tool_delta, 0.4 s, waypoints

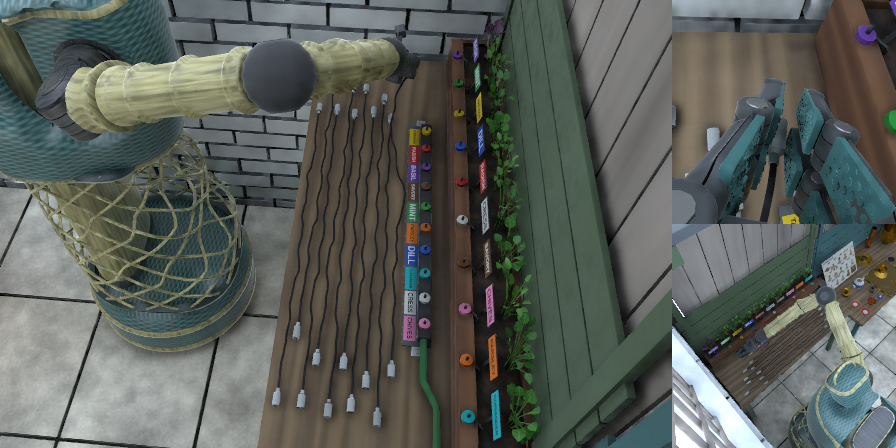R 188 1087 1244, 31 69 65, 90 1 -44, 13. Base. Camera 1246, 0 82 57, 100 0 0

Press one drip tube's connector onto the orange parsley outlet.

R506521423479465527487
